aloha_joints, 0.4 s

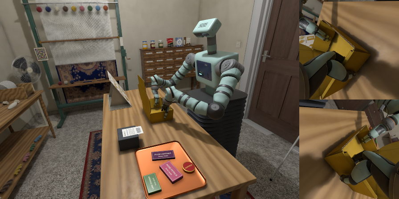R joints 34 29 -20 108 87 -106 -17, 472 -130 40, 24 -15 -96, 4 99 -14, 32, tips 13 18 104, 17 63 105, 3 64 105. L joints 48 39 -44 108 81 -94 -3, 473 104 33, 25 30 -92, -7 95 29, 6, tips 13 -32 103, 18 -49 104, 4 -51 106. Torso joints 213. Base. Camera 788 1000 576, -22 -90 -39, -96 26 -6
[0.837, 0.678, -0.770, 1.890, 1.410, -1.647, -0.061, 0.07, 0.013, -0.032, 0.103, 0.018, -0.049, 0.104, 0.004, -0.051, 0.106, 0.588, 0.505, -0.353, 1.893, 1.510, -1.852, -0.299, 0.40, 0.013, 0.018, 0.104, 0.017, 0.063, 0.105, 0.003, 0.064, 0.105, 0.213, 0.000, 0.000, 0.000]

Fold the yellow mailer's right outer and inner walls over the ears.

[0.841, 0.676, -0.775, 1.887, 1.406, -1.653, -0.055, 0.00, 0.014, -0.047, 0.097, 0.017, -0.036, 0.098, 0.004, -0.049, 0.106, 0.584, 0.510, -0.363, 1.908, 1.486, -1.857, -0.295, 0.32, 0.013, 0.021, 0.104, 0.017, 0.058, 0.105, 0.003, 0.061, 0.105, 0.213, 0.000, 0.000, 0.000]
